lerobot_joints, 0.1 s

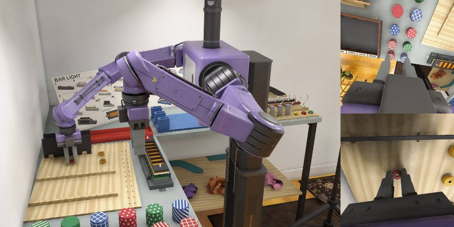R joints 87 5 56 49 -47 -75 -43, 611 -80 851, -1 0 -100, -97 -22 1, 20. L joints 146 101 58 124 -21 -152 97, 350 421 1132, 0 0 -100, 10 -99 0, 32. Torso joints 817. Base. Camera 378 1251 1540, -13 -93 -36, -99 14 -1
{"right_j1.pos": 87.1, "right_j2.pos": 5.4, "right_j3.pos": 56.3, "right_j4.pos": 48.7, "right_j5.pos": -47.3, "right_j6.pos": -74.6, "right_j7.pos": -43.1, "right_grip.pos": 22, "left_j1.pos": 145.7, "left_j2.pos": 100.7, "left_j3.pos": 58.3, "left_j4.pos": 124.2, "left_j5.pos": -20.6, "left_j6.pos": -151.7, "left_j7.pos": 96.9, "left_grip.pos": 34, "t1.pos": 817.5, "forward.pos": 0.0, "left.pos": 0.0, "turn_left.pos": 0.0}

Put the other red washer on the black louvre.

{"right_j1.pos": 92.9, "right_j2.pos": 8.8, "right_j3.pos": 56.3, "right_j4.pos": 62.1, "right_j5.pos": -49.4, "right_j6.pos": -74.0, "right_j7.pos": -34.3, "right_grip.pos": 0, "left_j1.pos": 145.7, "left_j2.pos": 100.8, "left_j3.pos": 58.2, "left_j4.pos": 124.3, "left_j5.pos": -20.7, "left_j6.pos": -151.7, "left_j7.pos": 96.9, "left_grip.pos": 34, "t1.pos": 818.1, "forward.pos": 0.0, "left.pos": 0.0, "turn_left.pos": 0.0}
